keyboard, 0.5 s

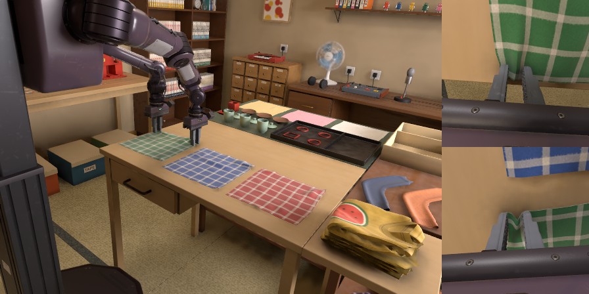R -79 538 1301, 1 100 0, -60 0 -80, 20. L -269 538 1427, 0 100 0, -61 0 -79, 18. Base. Camera 1332, 2 39 92, 100 -6 0

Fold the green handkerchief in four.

R> a2 s2 x7 L> a3 s2 x7
